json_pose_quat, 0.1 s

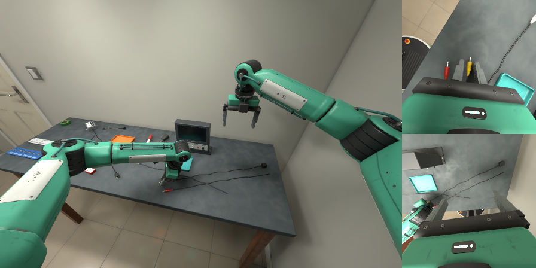R 676 -90 288, 0 0 -100, 0 -100 0, 110. L 544 241 19, -14 48 -86, 96 28 0, 24. Camera 143 10 634, 79 9 -61, 11 -99 0
{"right": {"position": [0.676, -0.090, 0.288], "rotation": [0.001, 1.000, 0.000, -0.001], "gripper": 0.110}, "left": {"position": [0.544, 0.241, 0.019], "rotation": [0.209, -0.578, -0.774, -0.155], "gripper": 0.024}}

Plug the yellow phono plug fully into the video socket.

{"right": {"position": [0.676, -0.090, 0.287]}, "left": {"position": [0.543, 0.242, 0.016], "rotation": [0.208, -0.578, -0.773, -0.155]}}
